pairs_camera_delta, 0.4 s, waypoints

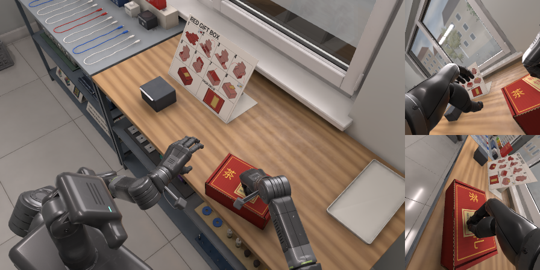R 155 194 1148, 9 59 81, -42 -71 56, 0, tips 13 41 123, 21 49 125, 4 50 124, -13 51 122, -28 53 109. L -26 71 1102, 41 -1 91, -40 90 19, 65, tips 15 -7 124, 21 -87 126, 4 -87 125, -13 -87 122, -28 -89 109. Base. Camera 1115, -1 -63 -78

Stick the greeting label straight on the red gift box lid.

R: position x=+2 y=-16 z=-23 rotation rx=-0.4 ry=-0.1 rz=+0.0 thumb thumb_x=+3 thumb_y=+13 thumb_z=-5 index index_x=-1 index_y=-3 index_z=-1 middle middle_x=+0 middle_y=-3 middle_z=-1 ring ring_x=+0 ring_y=+1 ring_z=+0 little little_x=+0 little_y=+0 little_z=+0 | L: position x=+1 y=+0 z=+0 grip=-1 thumb thumb_x=+0 thumb_y=+0 thumb_z=+0 index index_x=+0 index_y=+0 index_z=+0 middle middle_x=+0 middle_y=-1 middle_z=+0 ring ring_x=+0 ring_y=+0 ring_z=+0 little little_x=+0 little_y=+0 little_z=-1
